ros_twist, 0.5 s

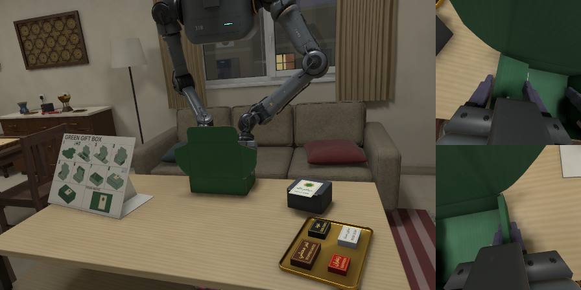R 342 -64 24, 56 -1 -83, -1 -100 0, 13. L 334 137 75, 58 -1 -82, 0 -100 1, 66. Base. Camera 1462 448 545, -90 -32 -29, -31 95 -10

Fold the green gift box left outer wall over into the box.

right_twist: {linear: {x: 0.000, y: 0.000, z: 0.000}, angular: {x: 0.00, y: 0.00, z: 0.00}}
right_gripper: {position: 0.004}
left_twist: {linear: {x: 0.013, y: 0.009, z: -0.048}, angular: {x: 0.00, y: 0.00, z: 0.00}}
left_gripper: {position: 0.040}
cmd_vel: {linear: {x: 0.000, y: 0.000}, angular: {z: 0.000}}
